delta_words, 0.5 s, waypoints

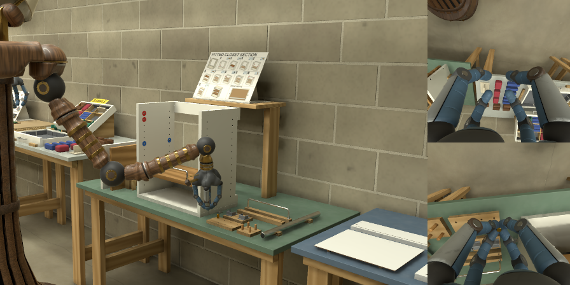R -14 642 2129, 5 99 15, 5 -16 99, 5, tips 0 -11 178, 12 0 178, 0 13 178, -13 0 178. L -1128 267 2809, 12 98 16, -98 14 -14, 50, tips 0 35 179, 35 0 179, 0 -35 179, -35 0 179. Base. Camera 726, 0 16 99, 100 -2 0

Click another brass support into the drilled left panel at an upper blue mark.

R left 70 up 30 away 20 tipaway 26 cw 13 tipright 2 close 5t500523485i467500476m501468477r532500477 L right 0 tipaway 0 open 1t500500500i500500500m501500500r501500500 B500500500
